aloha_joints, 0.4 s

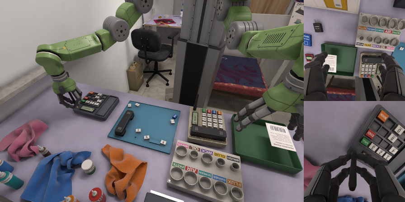R joints 12 39 5 47 145 110 -11, 622 -313 72, 0 0 -100, -80 60 0, 10, tips 18 -13 146, 18 13 146, -18 4 146, -18 -6 145. L joints 37 -24 82 56 117 151 -165, 393 429 217, 0 0 -100, 42 -91 0, 126, tips 18 74 147, 18 -74 147, -18 -74 147, -18 74 147. Torso joints 782. Base. Camera 805 339 579, -57 -47 -68, -61 79 -3
[0.643, -0.422, 1.437, 0.981, 2.048, 2.638, -2.873, 1.00, 0.018, 0.074, 0.147, 0.018, -0.074, 0.147, -0.018, -0.074, 0.147, -0.018, 0.074, 0.147, 0.212, 0.678, 0.083, 0.813, 2.525, 1.918, -0.185, 0.08, 0.018, -0.013, 0.146, 0.018, 0.013, 0.146, -0.018, 0.004, 0.146, -0.018, -0.006, 0.145, 0.782, 0.000, 0.000, 0.000]

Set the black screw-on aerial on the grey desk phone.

[0.643, -0.423, 1.437, 0.981, 2.048, 2.638, -2.873, 1.00, 0.018, 0.074, 0.147, 0.018, -0.074, 0.147, -0.018, -0.074, 0.147, -0.018, 0.074, 0.147, 0.209, 0.682, 0.079, 0.808, 2.529, 1.909, -0.179, 0.00, 0.018, 0.003, 0.139, 0.018, -0.011, 0.135, -0.018, -0.017, 0.133, -0.018, 0.016, 0.133, 0.782, 0.000, 0.000, 0.000]
